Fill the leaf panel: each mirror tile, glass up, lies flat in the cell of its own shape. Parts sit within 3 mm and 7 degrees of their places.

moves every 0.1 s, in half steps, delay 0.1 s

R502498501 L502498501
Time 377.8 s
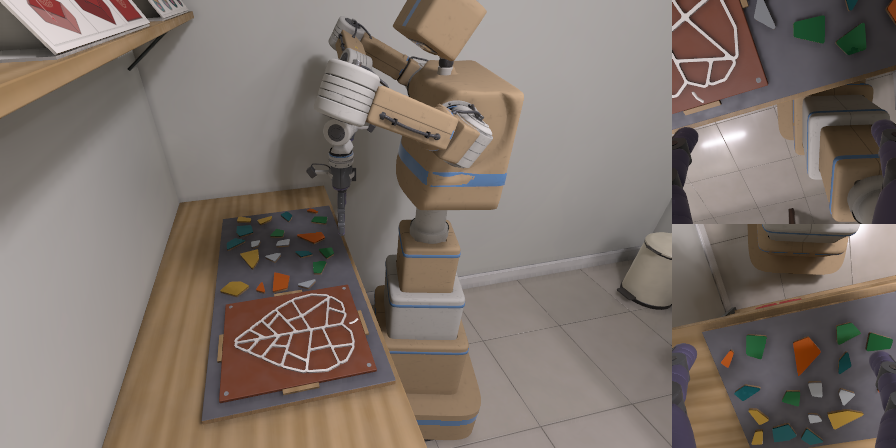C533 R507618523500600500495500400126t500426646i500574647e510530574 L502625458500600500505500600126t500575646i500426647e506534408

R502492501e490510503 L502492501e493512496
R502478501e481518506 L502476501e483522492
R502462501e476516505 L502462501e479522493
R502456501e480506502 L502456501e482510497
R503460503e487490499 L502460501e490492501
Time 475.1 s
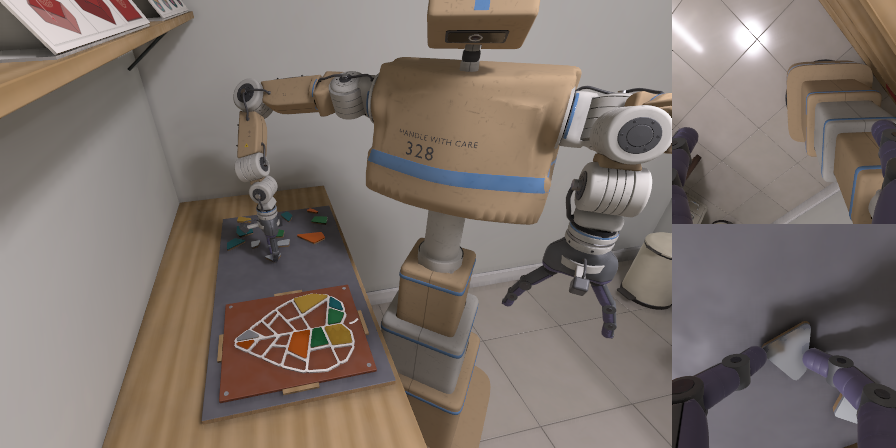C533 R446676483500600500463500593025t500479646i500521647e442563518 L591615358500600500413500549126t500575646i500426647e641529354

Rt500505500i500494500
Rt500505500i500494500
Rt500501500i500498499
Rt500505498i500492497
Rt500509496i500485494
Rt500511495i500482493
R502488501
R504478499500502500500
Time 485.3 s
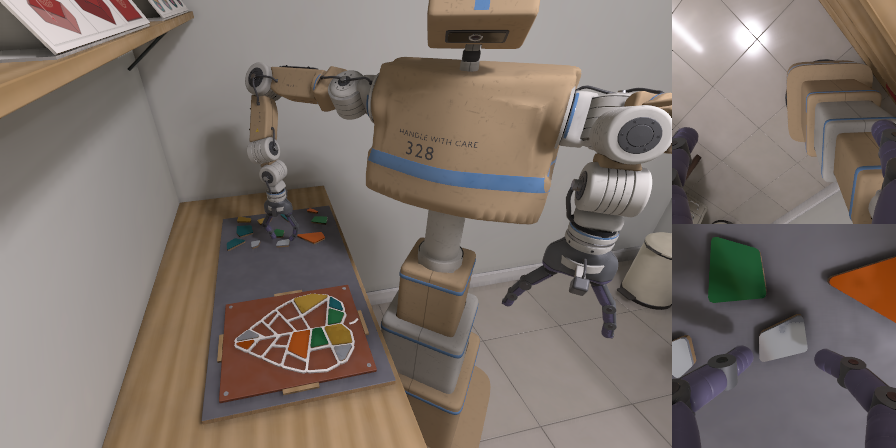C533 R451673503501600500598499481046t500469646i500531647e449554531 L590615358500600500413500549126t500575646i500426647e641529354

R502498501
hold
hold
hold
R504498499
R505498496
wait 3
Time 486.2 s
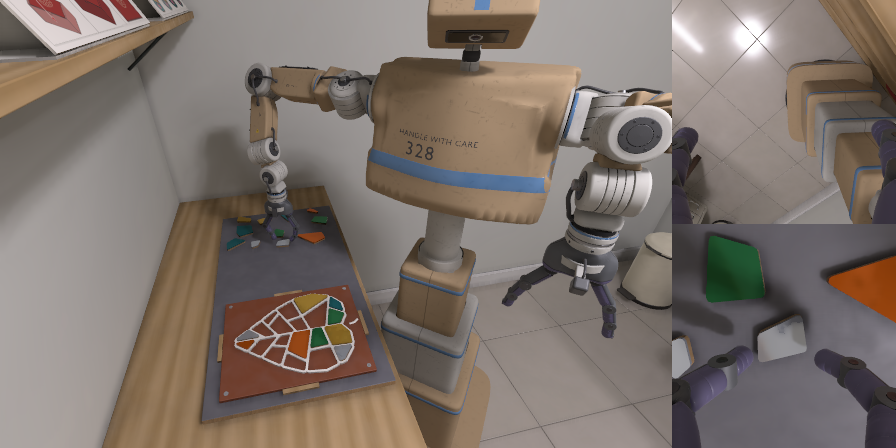C533 R452673503501600500598499481046t500469646i500531647e449554531 L591615358500600500413500549126t500575646i500426647e641529354

R502506499t500504500i500495500
R500516500501498502500
R500516500t500504500i500495500
R502508499t500504500i500495500
Rt500504500i500495500
R502498501t500504500i500495500
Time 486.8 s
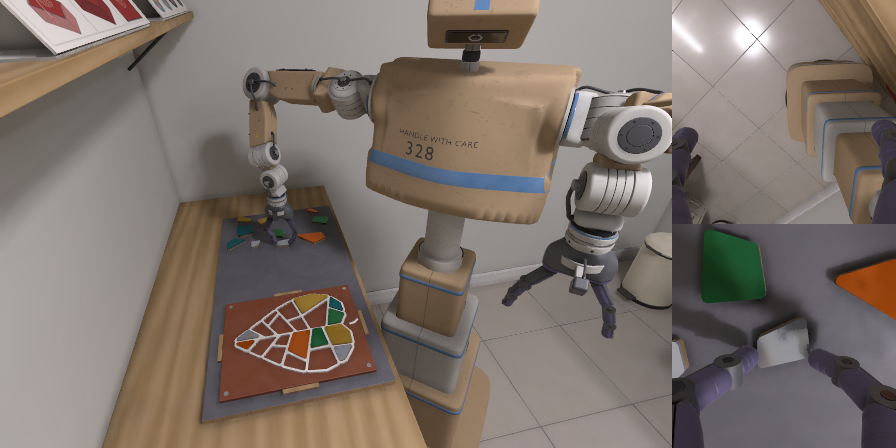C533 R451676502500600501598500482035t500473646i500525647e448557529 L590615358500600500413500549126t500575646i500426647e641529354

R502498501t500504500i500495500
Rt500504500i500495500
Rt500504500i500495500
Rt500504500i500501500
Rt500503499i500494498
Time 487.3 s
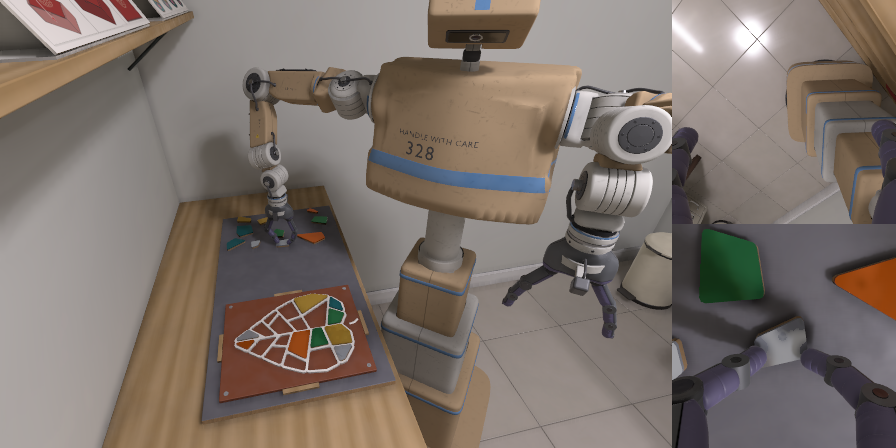C533 R451676502500600501598500482025t500479646i500521647e448557529 L591615358500600500413500549126t500575646i500426647e641529354

Rt500507498i500488496
R502496501t500510496i500482494
R502488501
R504478499498498501500
R507476481498488501500
R512480461500476500500
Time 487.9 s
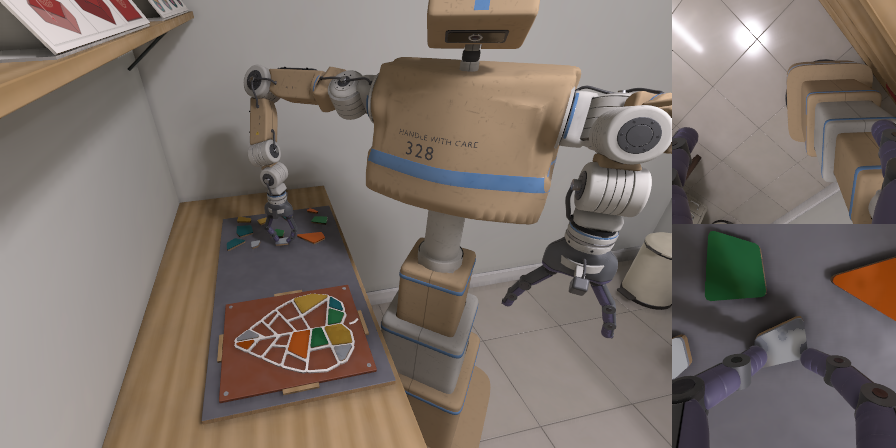C533 R451674502500600500599500483025t500479646i500520647e448555530 L590614358500600500413500549126t500575646i500426647e641529354

R519486436500460500500
R524492416500448500500
R528494401500438500500
R530494394502432499500
R533490389500428500500e470540394
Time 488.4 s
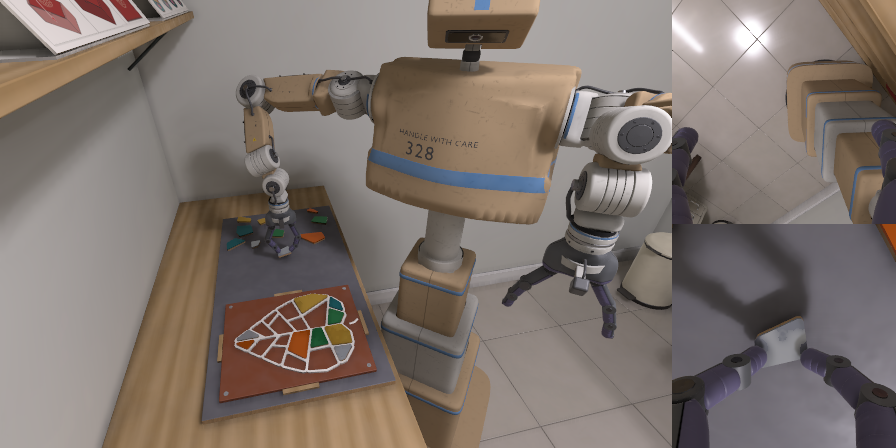C533 R456671481500600500596500527025t500479646i500520647e444561521 L590615358500600500413500549126t500575646i500426647e641529354

R532486393500432500500
R531484391500430500500
R531486391500430500500
R531490391500432500500
R531496391500430500500
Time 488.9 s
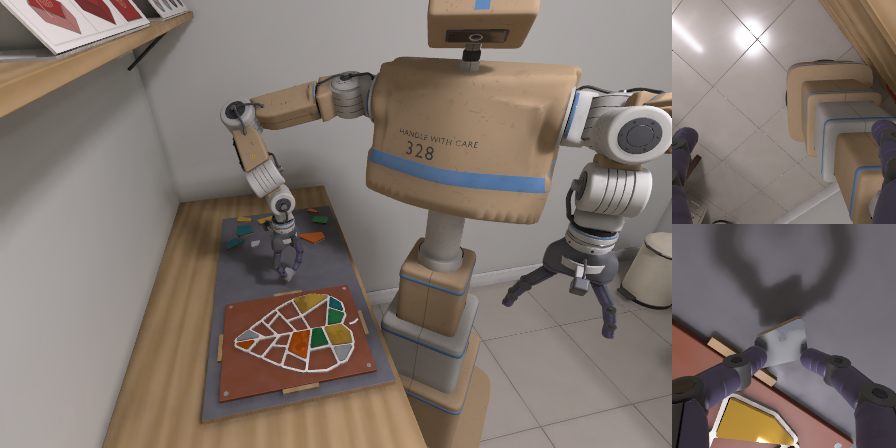C533 R464669452500600500561500580025t500479646i500520647e438570493 L591615358500600500413500549126t500575646i500426647e641529354

R531498391500430500500
R532496393498432501500
R531498397498434501500e535498396
R526498409498442501500
R521500427498454501500
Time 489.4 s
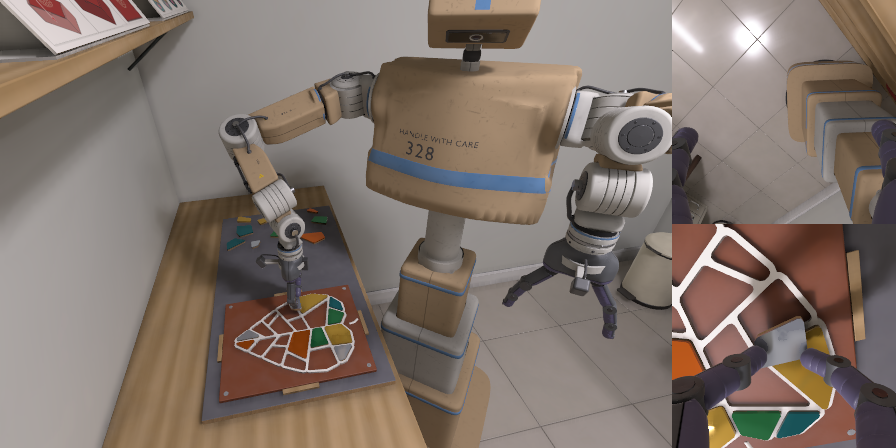C533 R471669423500600501502499600025t500479646i500520647e444572463 L591615358500600500413500549126t500575646i500426647e641529354

R515504450498466501500
R508508471498480501500
R504510486500490500500
R501506498
R500500500498500501500
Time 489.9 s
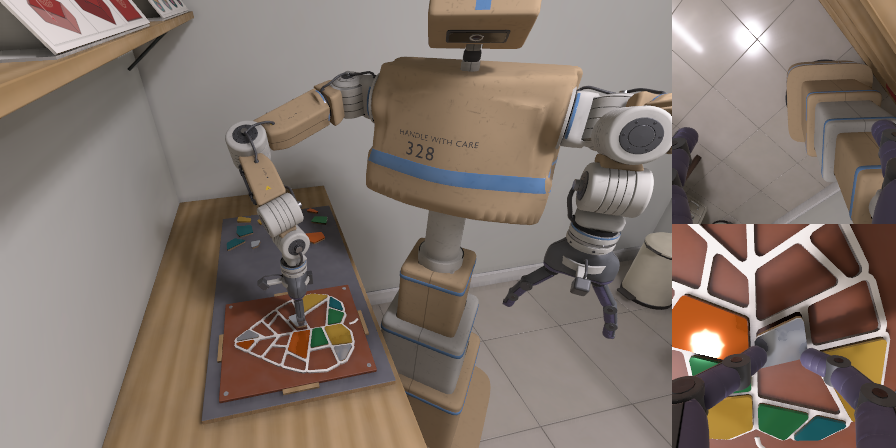C533 R474671413500600501480499598025t500479646i500520647e450573452 L591615358500600500413500549126t500575646i500426647e642529354

R501498502
hold
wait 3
R499498504
hold
hold
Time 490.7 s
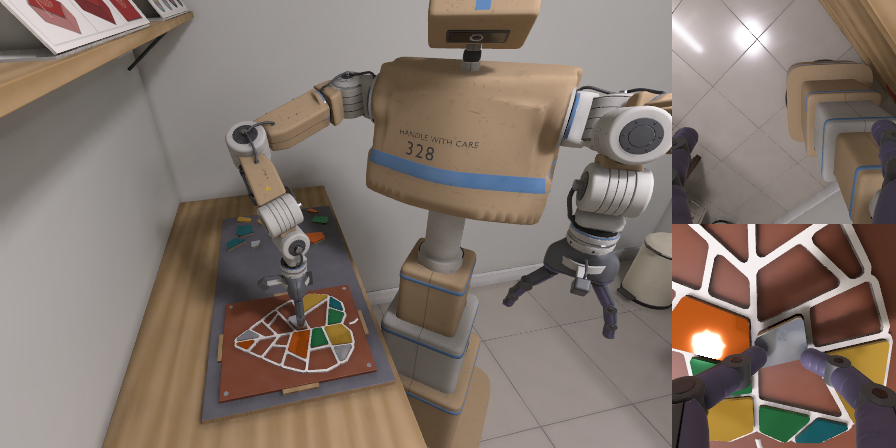C533 R474671413500600500480500598025t500479646i500520647e450573452 L591615358500600500413500549126t500575646i500426647e642529354

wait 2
R501500502
R501504504
R503508503
R502508501
R501506502
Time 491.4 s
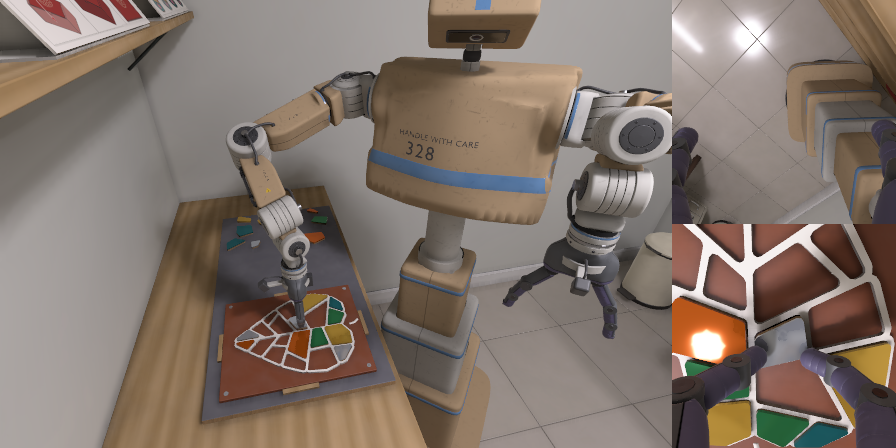C533 R474673413500600500480500598025t500479646i500520647e450574452 L591615358500600500413500549126t500575646i500426647e642529354

hold
hold
R501498502
hold
hold
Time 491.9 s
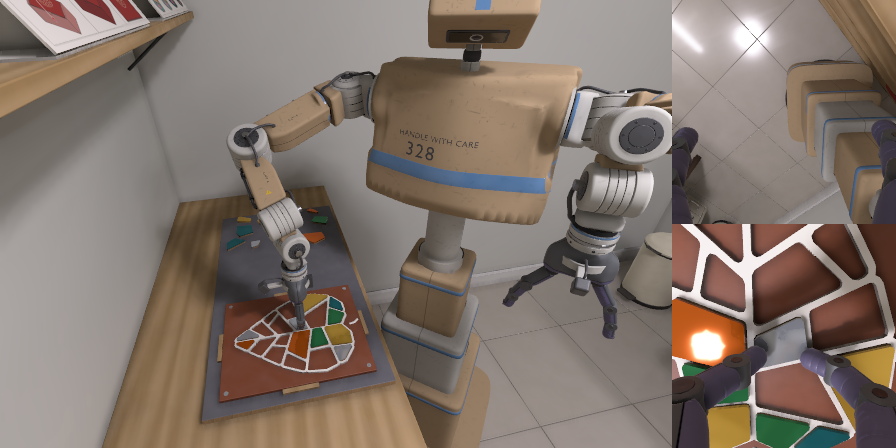C533 R474674413500600500480500598025t500479646i500520647e450574452 L591615358500600500413500549126t500575646i500426647e642529354

Rt500509496i500485494
Rt500504498i500492497
Rt500498500i500501499
Rt500497500i500504500
Rt500497500i500505500
hold
R501494502
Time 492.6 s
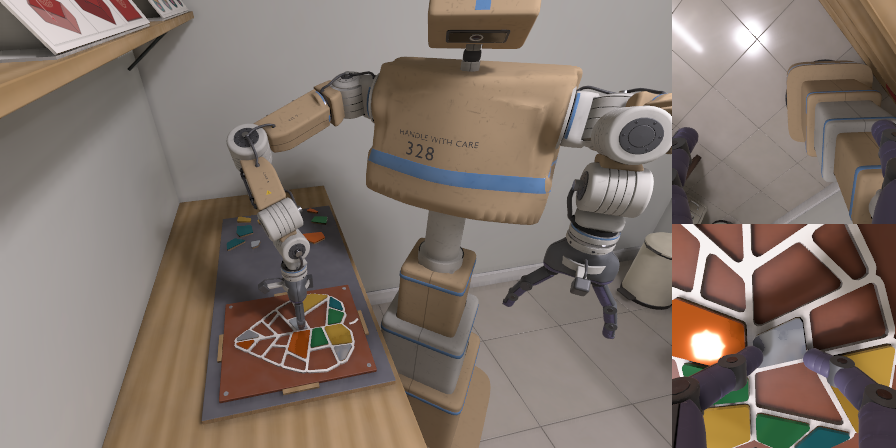C533 R474674413500600500480500598031t500476646i500523646e450574452 L591615358500600500413500549126t500575646i500426647e642529354

R501492502
R501492502
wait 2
R502496501
hold
R501494502t500487500i500513500
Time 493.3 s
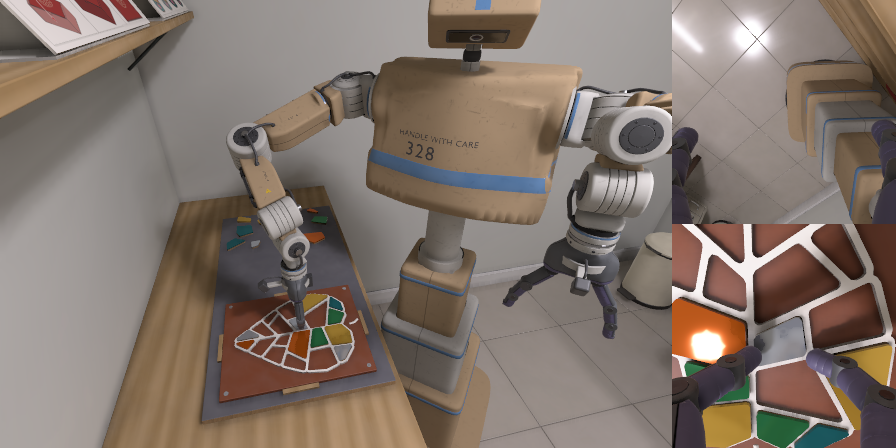C533 R474673413500600500480500598033t500475646i500525646e450574452 L591615358500600500413500549126t500575646i500426647e642529354

R501488504t500485500i500515500
R495484512t500487500
R485486527
R473488551500502500500
R464492579
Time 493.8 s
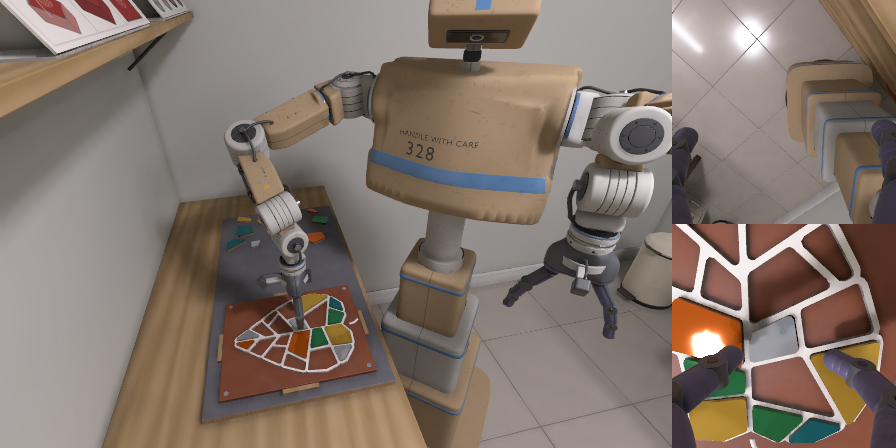C533 R472671415500600500480500598061t500460646i500538646e448572454 L591615358500600500413500549126t500575646i500426647e642529354

R467494601
R475496617502502499500
R487498622
R496498624500502500500
R503500626500502500500
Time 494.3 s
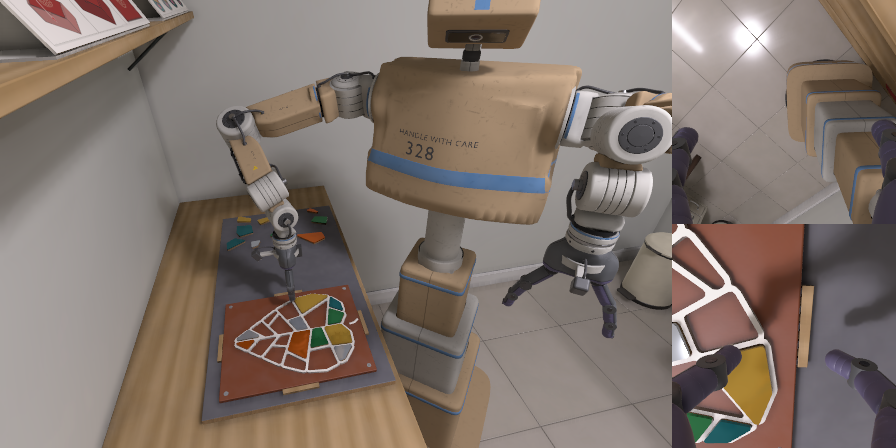C533 R465670438500600500482500598063t500460646i500539646e439570478 L591615358500600500413500549126t500575646i500426647e642529354

R510502622
R515506625502502499500
R521508623
R525506624500502500500
R527500621
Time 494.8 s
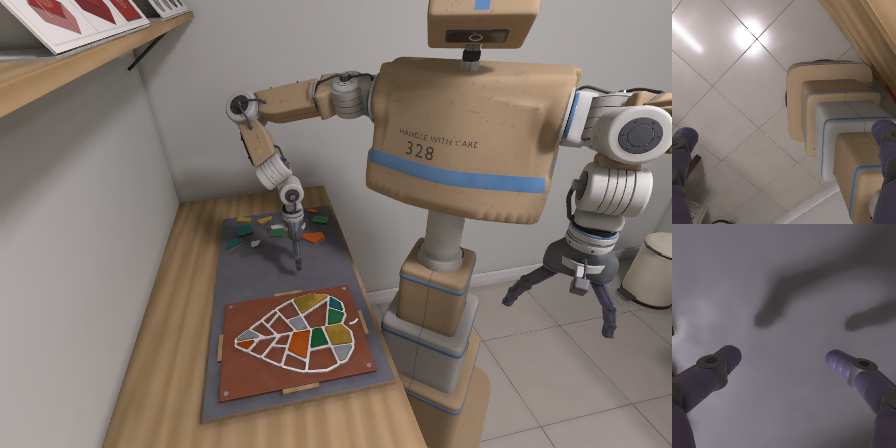C533 R467671471500600500484500599063t500460646i500539646e440567508 L591615358500600500413500549126t500575646i500426647e641529354

R529498616500502500500
R529498608
R527500592
R520500571498502501500
R513500544
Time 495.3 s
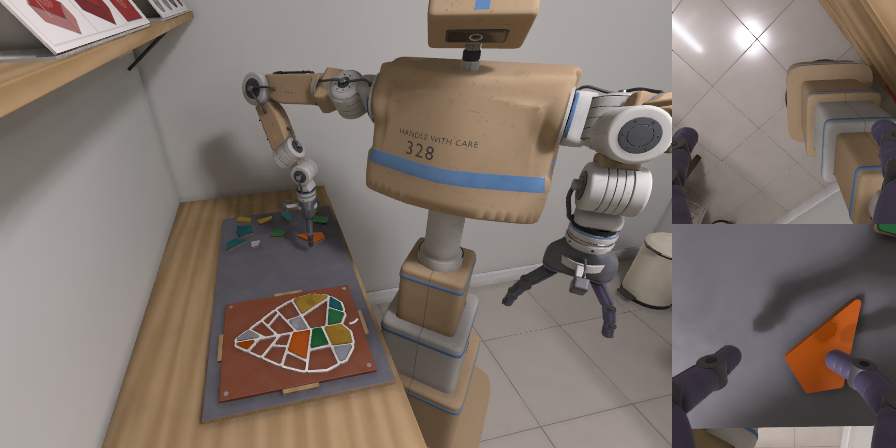C533 R475672504500600501485499599063t500460646i500539646e448557529 L591614358500600500413500549126t500575646i500426647e641529354

R507500525
R505502511
hold
hold
hold
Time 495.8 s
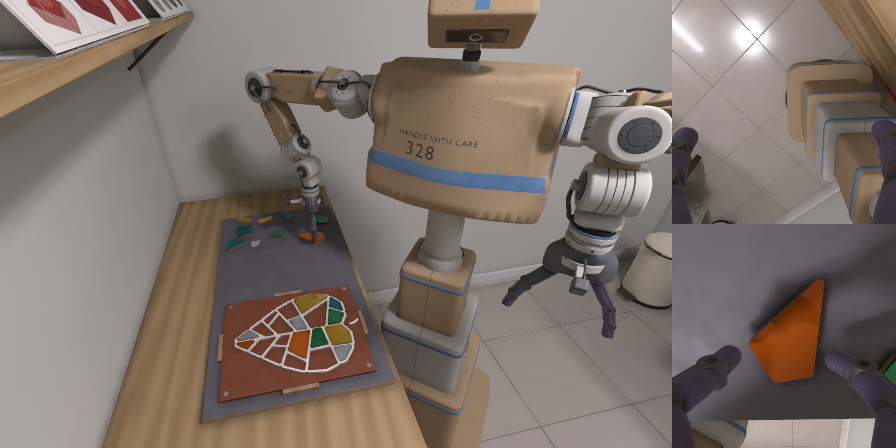C533 R477673510500600500486500599063t500460646i500539646e449556531 L591615358500600500413500549126t500575646i500426647e641529354

hold
hold
R504498499
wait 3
R502508499t500505500i500495500
R502516499
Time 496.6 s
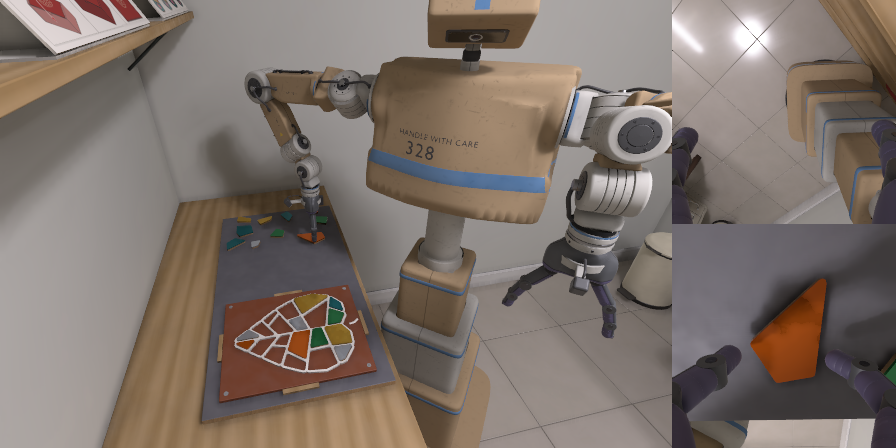C533 R477673510500600500486500599063t500460646i500539646e449556530 L591615358500600500413500549126t500575646i500426647e641529354

R502516501t500505500i500495500
R502510501t500505500i500495500
Rt500505500i500495500
Rt500505500i500495500
Rt500505500i500495500
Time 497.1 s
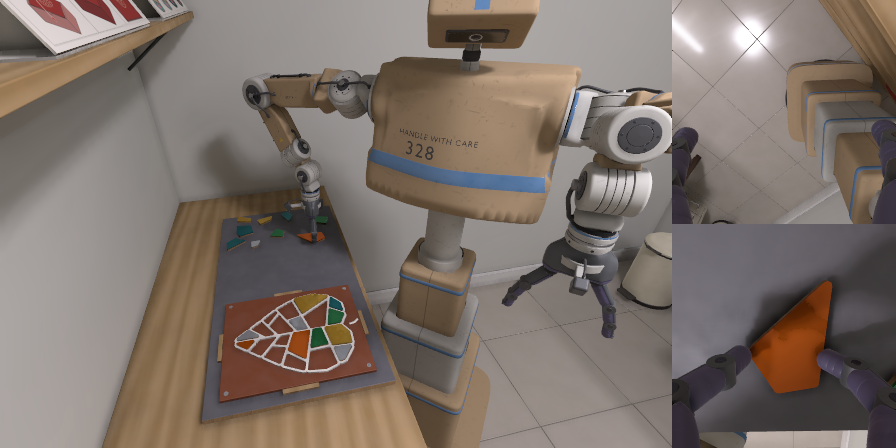C533 R477676510500600500486500599049t500467646i500533646e447560528 L590615358500600500413500549126t500575646i500426647e641529354

R502498501t500505500i500495500
Rt500505500i500500501
Rt500505500
Rt500501500i500499500
Rt500504499i500492498
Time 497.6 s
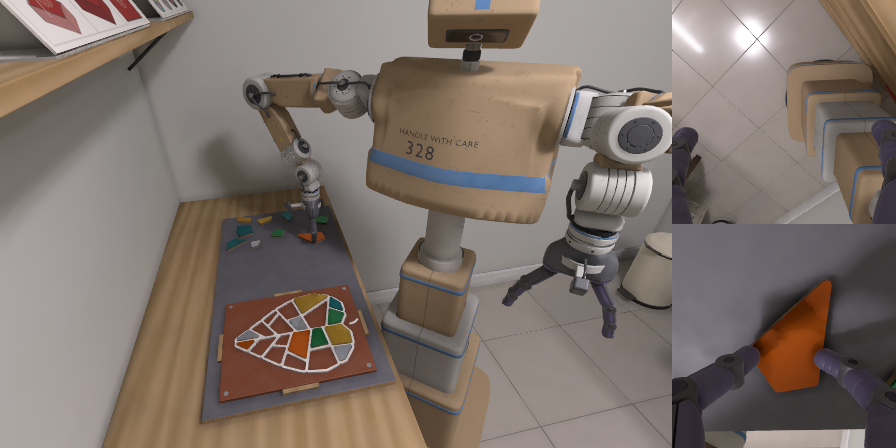C533 R477676510500600500486500599040t500474646i500531647e447559528 L591615358500600500413500549126t500575646i500426647e641529354

Rt500508497i500486496
Rt500511496i500482495
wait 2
R502488499
R501478498500502500500
R499476482500510500500
R493480462500522500500
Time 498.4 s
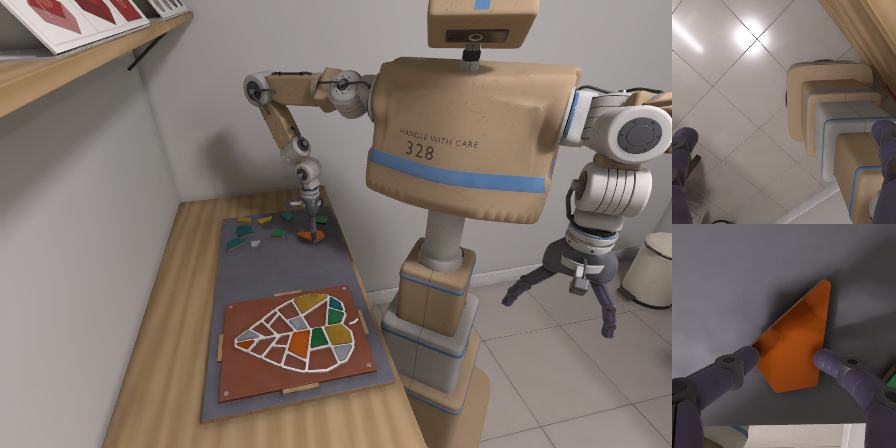C533 R477674509500600501487499599040t500473646i500530647e448558529 L591615358500600500413500549126t500575646i500426647e641529354

R488486435500536500500
R481492412500548500500
R478494394500556500500
R476494386500562500500
R479492385502564499500
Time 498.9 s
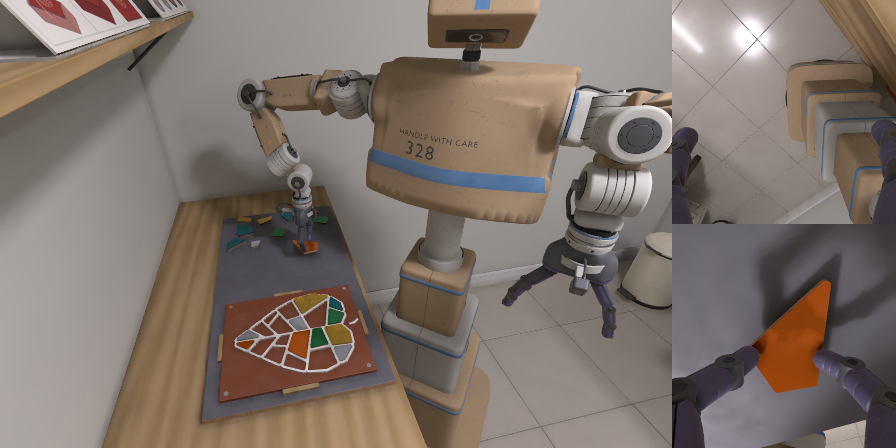C533 R472671488500600499526500597040t500473646i500530647e444562522 L590615358500600500413500549126t500575646i500426647e641529354

R485488384502564501500
R492486384502564501500
R495486381501564502500
R503490380500566500500
R511494385500564500500e508512383
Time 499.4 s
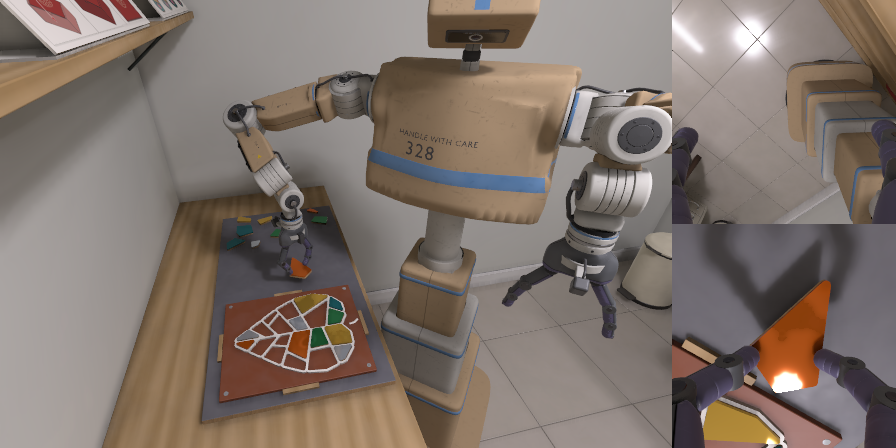C533 R468669456500600500575500567040t500473646i500530647e439572495 L591615358500600500413500549126t500575646i500426647e641529354

R521496384501564502500e518514380
R531496389501562502500e529516385
R545498402500558500500e535516398
R552498412500554500500e539510405
R550500436498544501500e538502421
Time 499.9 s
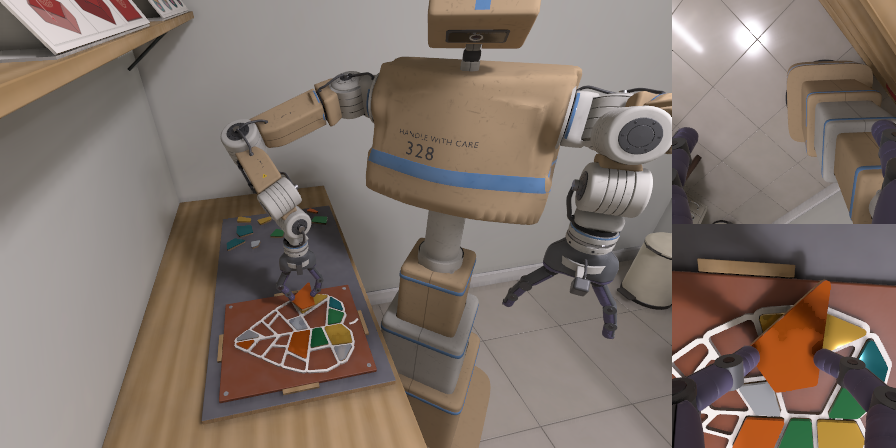C533 R475669427500600501599499517040t500473646i500530647e444576466 L591615358500600500413500549126t500575646i500426647e641529354

R540504459498532501500e530496444
R525508478498518501500
R512510492500510500500
R504506501
hold
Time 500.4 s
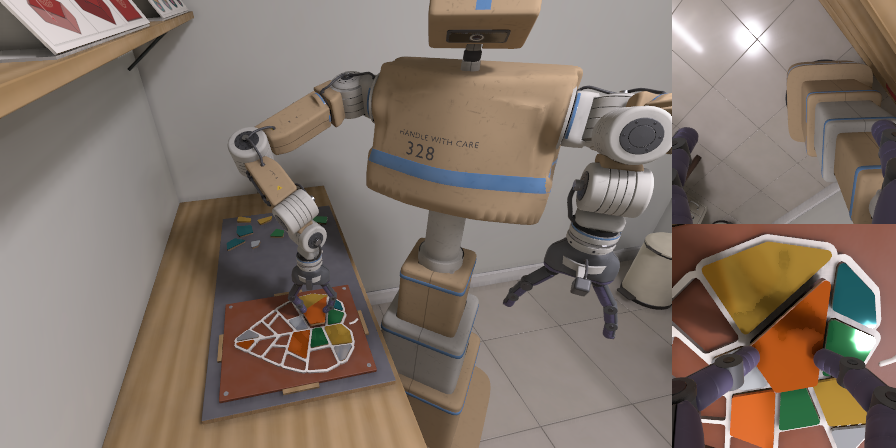C533 R482671418500600501600500496040t500473646i500530647e451577453 L591615358500600500413500549126t500575646i500426647e642529354

R501498502
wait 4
R499496504
hold
hold
R501498502
hold
hold
R502500501
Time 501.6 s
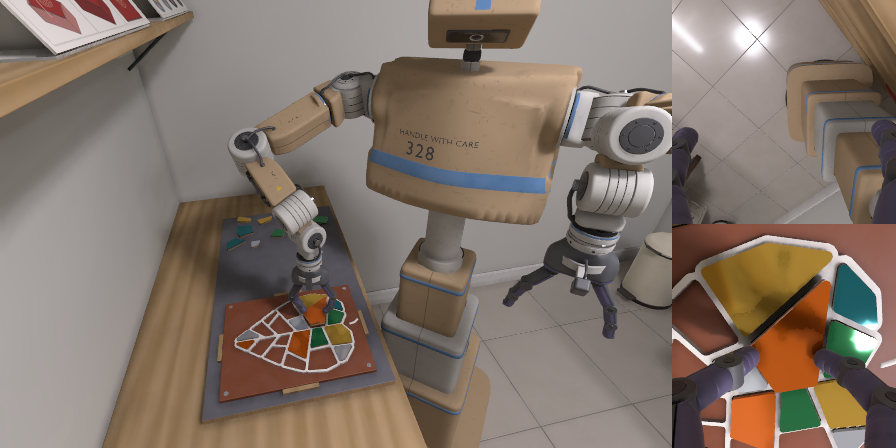C533 R482671419500600500600500496040t500473646i500530647e451577453 L591615358500600500413500549126t500575646i500426647e642529354

R502504501
R501508502
R501508502
R501506502
R501504502
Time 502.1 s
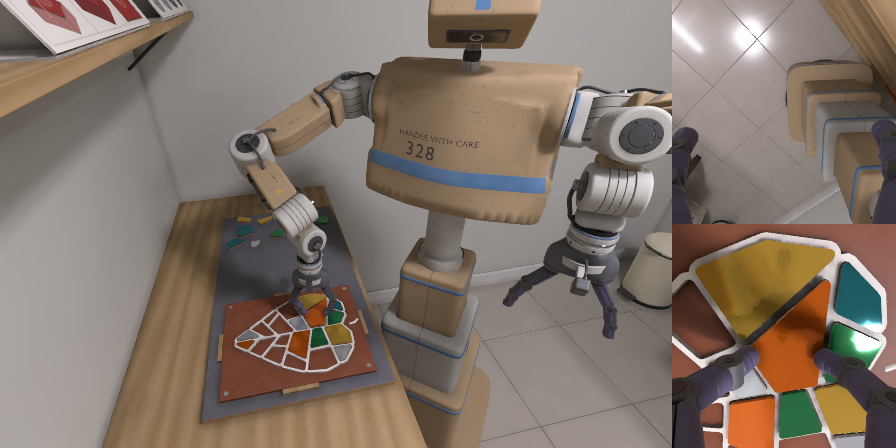C533 R482673418500600500600500496040t500473646i500530647e451578453 L591615358500600500413500549126t500575646i500426647e642529354

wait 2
Rt500511497
Rt500508498i500486497
R503498503t500500499i500494499
Rt500495500i500501500
Rt500494500i500502500
Ri500504500
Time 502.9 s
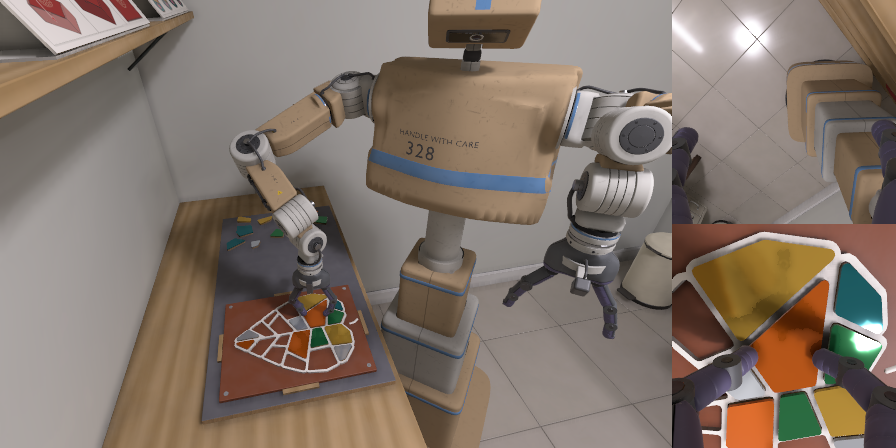C533 R483674418500600500600500496041t500472646i500529646e451579453 L591615358500600500413500549126t500575646i500426647e641529354

Ri500504500
Ri500502500
hold
R501494502
R501492502
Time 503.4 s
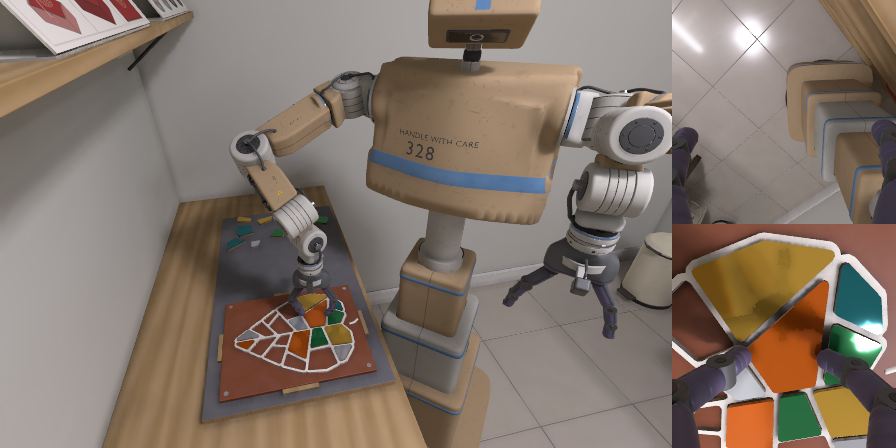C533 R483674418500600500600500496049t500467646i500533646e451579453 L591615358500600500413500549126t500575646i500426647e641529354

R501488502
R499484502500502500500
R488482518500506500500
R477484536500512500500
R461488559500518500500
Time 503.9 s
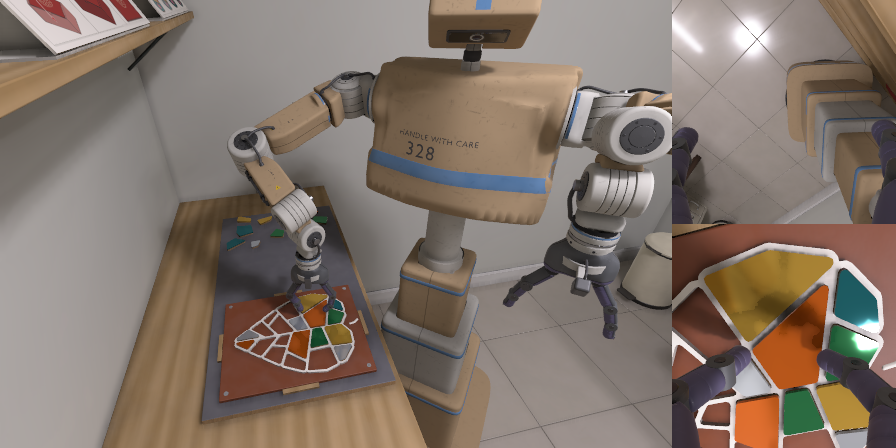C533 R481671421500600500600500493049t500467646i500533646e450577454 L591615358500600500413500549126t500575646i500426647e641529354

R446492580500524500500
R436496595500530500500
R432498605500534500500
R430498605500534500500
R429498608500534500500
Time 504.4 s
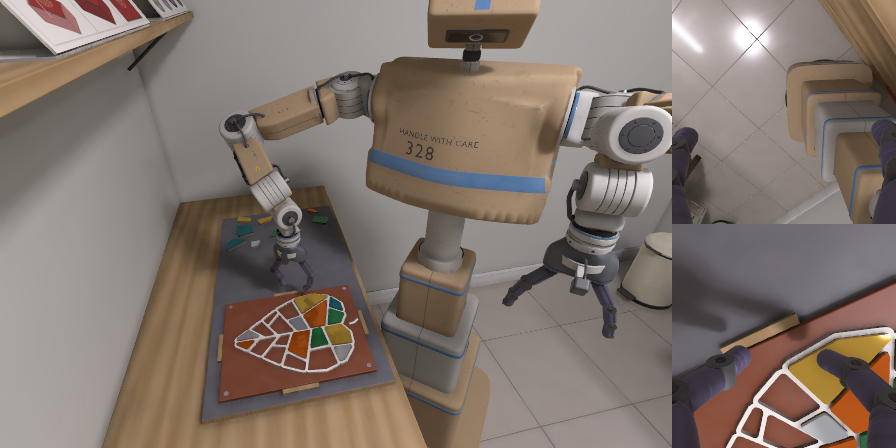C533 R466670443500600500595500468049t500467646i500533646e440574478 L591615358500600500413500549126t500575646i500426647e642529354

R430502605500534500500
R431506607500536500500
R432506605500534500500
R431506607500534500500
R430502605501534502500
